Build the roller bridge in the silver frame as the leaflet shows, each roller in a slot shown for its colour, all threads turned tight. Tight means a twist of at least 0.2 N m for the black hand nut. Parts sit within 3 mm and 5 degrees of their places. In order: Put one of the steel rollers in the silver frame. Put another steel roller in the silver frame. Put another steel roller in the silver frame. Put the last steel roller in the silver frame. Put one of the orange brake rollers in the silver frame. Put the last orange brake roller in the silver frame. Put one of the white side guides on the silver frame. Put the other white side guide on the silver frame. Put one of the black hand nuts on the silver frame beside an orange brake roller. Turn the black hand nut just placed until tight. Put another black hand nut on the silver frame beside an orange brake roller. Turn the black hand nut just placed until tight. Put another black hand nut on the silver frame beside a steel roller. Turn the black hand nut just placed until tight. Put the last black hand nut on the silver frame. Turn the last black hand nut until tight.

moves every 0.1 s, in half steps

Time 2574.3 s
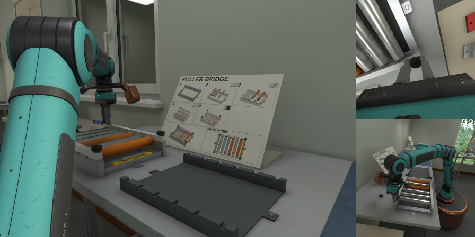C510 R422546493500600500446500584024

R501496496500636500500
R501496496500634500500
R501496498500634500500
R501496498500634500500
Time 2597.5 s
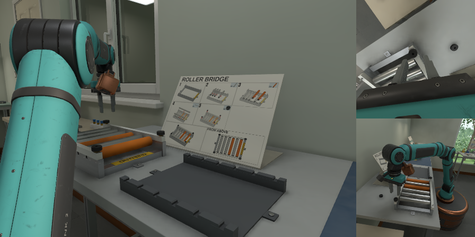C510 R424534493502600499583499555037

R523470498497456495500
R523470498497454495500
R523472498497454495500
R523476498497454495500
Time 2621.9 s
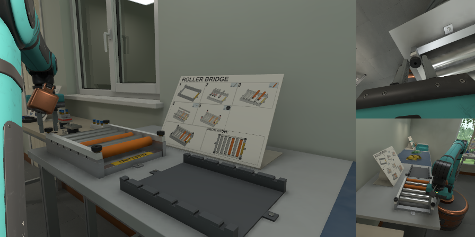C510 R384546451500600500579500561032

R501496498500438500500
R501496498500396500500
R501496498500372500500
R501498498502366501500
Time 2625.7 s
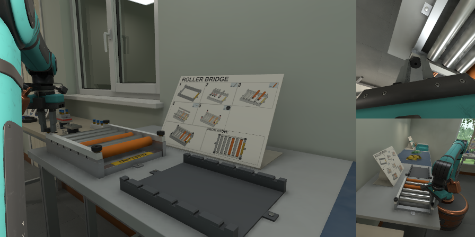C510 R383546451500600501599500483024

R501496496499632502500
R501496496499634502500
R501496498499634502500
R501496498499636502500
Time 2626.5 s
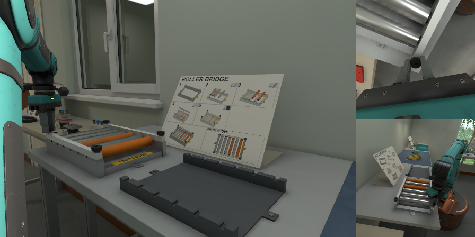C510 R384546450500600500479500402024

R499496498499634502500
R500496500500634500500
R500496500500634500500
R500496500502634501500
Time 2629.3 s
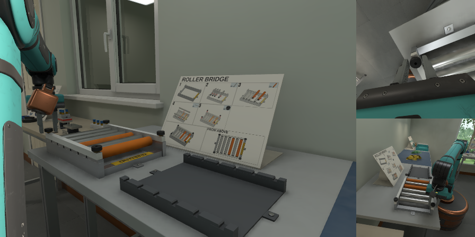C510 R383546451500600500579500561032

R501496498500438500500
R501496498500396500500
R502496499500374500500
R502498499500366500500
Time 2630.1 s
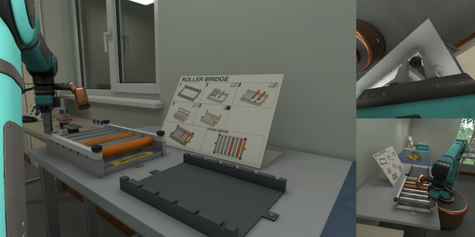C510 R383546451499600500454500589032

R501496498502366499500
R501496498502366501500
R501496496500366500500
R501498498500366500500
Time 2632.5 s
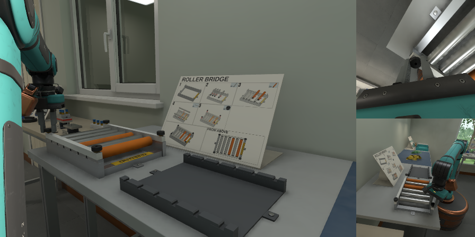C510 R383546451500600501599500514024

hold
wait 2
R501496498500544500500
R501496498500590500500
R501496498500624500500
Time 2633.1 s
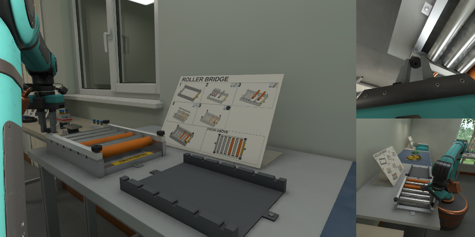C510 R383546451500600501599500483024

R501496498499634502500
R501496498499634502500
R501496498499636502500
R501496498499634502500
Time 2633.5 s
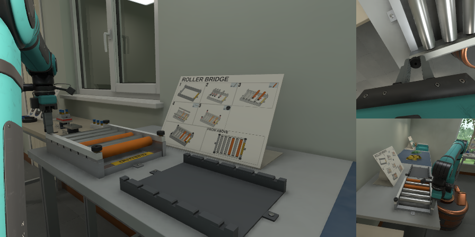C510 R384546451500600500556500417024

R501496498499634502500
R501496498499634502500
R501496498500634500500
R501496498500636500500
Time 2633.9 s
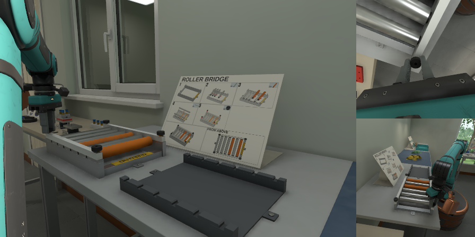C510 R384546450500600500479500402024

R501496498500636500500
R501496498500634500500
R500496500502634501500
R500496500502634501500
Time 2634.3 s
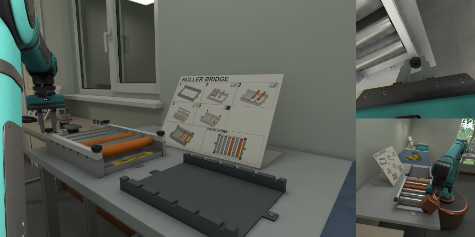C510 R383546450500600500415500447024

R500496500502636501500
R500496500500634500500
R500496500500634500500
R500496500500634500500
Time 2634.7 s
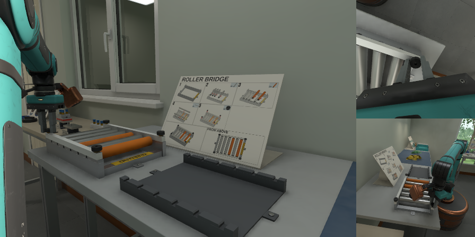C510 R383546450500600500403500525024

R500496500502636501500
R500498500500636500500
R502498501500634500500
R502498499500634500500
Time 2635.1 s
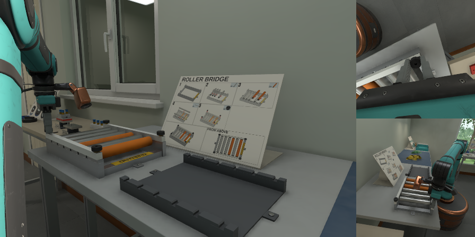C510 R383546450499600500451500587024

R502498499500634500500
R502498499500634500500
R502498499500634500500
R502498499500634500500
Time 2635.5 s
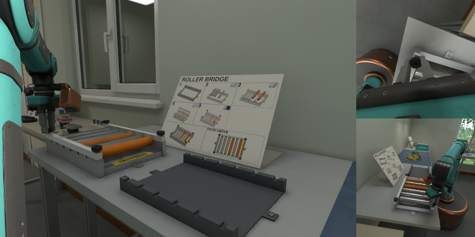C510 R383546451500600501529500596024

R502498499500636500500
R501498498499616502500
R501498498499572502500
hold
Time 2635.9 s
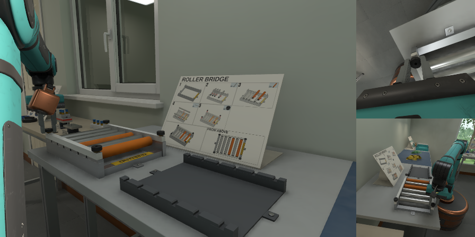C510 R383546451500600501578500562024

R501498498500508500500
hold
hold
hold
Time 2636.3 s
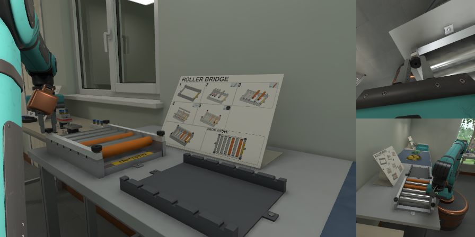C510 R383546451500600500579500561024

R502498499500500500510
R502498499500500500508
hold
R501496496
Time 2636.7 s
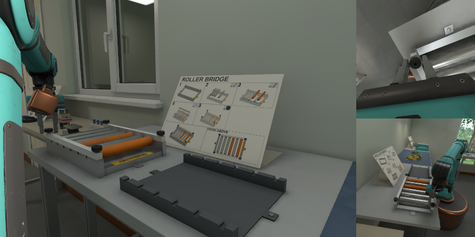C510 R383546451500600500579500561032

R501496496500480500500
R501496496500438500500
R501496498500396500500
R501496498500372500500
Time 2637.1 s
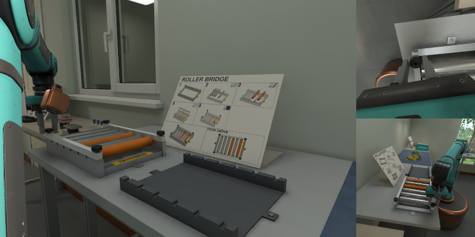C510 R383546451500600500550500586032

R501496498500366500500
R501496496502366501500
R501496496502366501500
R501496496502366501500
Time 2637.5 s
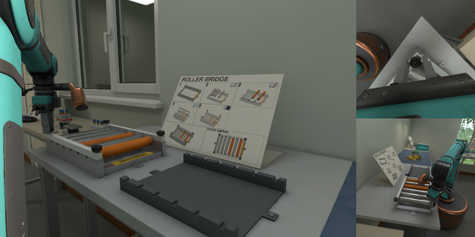C510 R383546451499600500472500596032

R501498498502366499500
R501498498502366499500
R501498498502366501500
R501496498500366500500
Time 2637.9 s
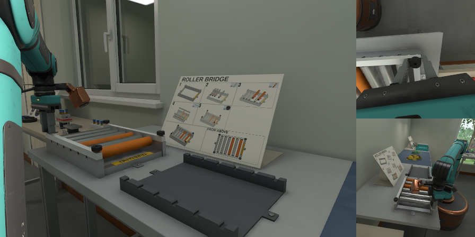C510 R383546451500600500411500546032

R501496498500366500500
R501496498502366501500
R501496496502366501500
R503496497502366501500
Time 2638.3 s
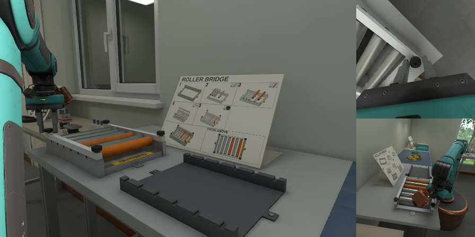C510 R383546451500600500405500468032

R501496496500366500500
R501498498500366500500
R501498498500366500500
R501498498500366500500
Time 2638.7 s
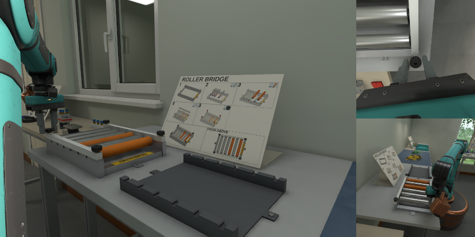C510 R383546451500600500457500410032

R502496499500366500500
R501496498500366500500
R501496498500366500500
R501496498500366500500
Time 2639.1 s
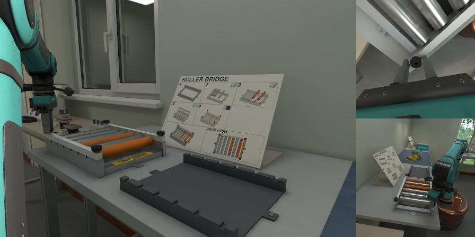C510 R383546451500600501536501407032

R501498496500366500500
R502498499500366500500
R501498498500366500500
R501496498500366500500
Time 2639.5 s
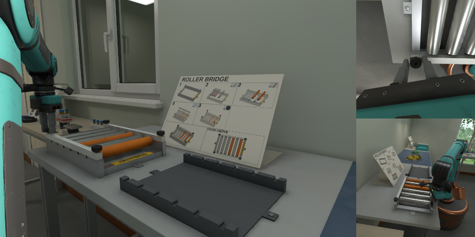C510 R383546451499600501592501461032

R501496496500370500500
R501496496501402498500
R501498498501446498467
R501498498
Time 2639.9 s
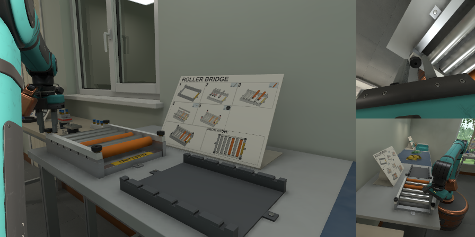C510 R383546451500600501599500514025

hold
hold
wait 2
R501498498500544500500
R501498498500590500500
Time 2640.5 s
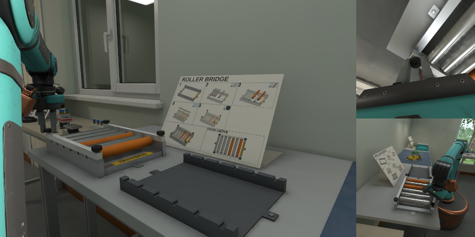C510 R383546451500600501600500501024

R501498498500624500500
R501498498499632502500
R501498498499634502500
R501498498499634502500
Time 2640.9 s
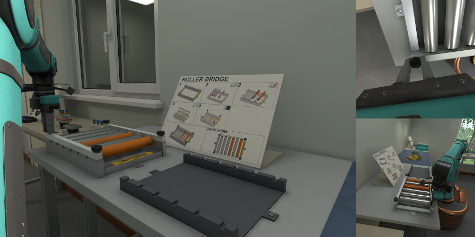C510 R383546451500600500571500430024

R501498498499634502500
R501498498499634502500
R501498498499634502500
R501498498499634502500
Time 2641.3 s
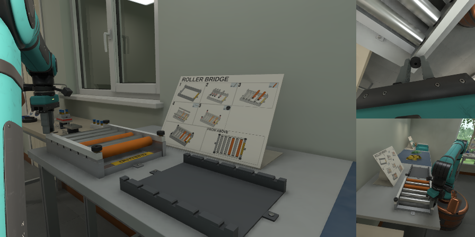C510 R383546451500600500499500400024

R501498498500634500500
R501498498500634500500
R501498498500634500500
R501498498500634500500
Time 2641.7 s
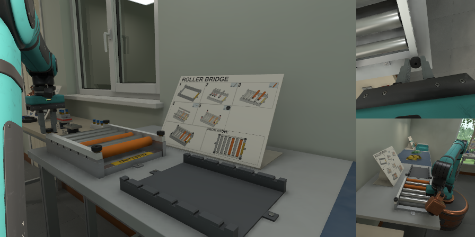C510 R383546450500600500427500431024

R501498498500634500500
R501498498500634500500
R500498500500634500500
R500498500500634500500
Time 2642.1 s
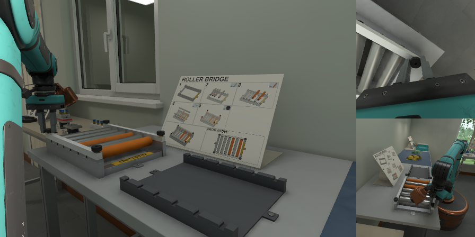C510 R383546450500600500400500505024

R500498500500634500500
R501498498500634500500
R501498498500634500500
R501498498500634500500
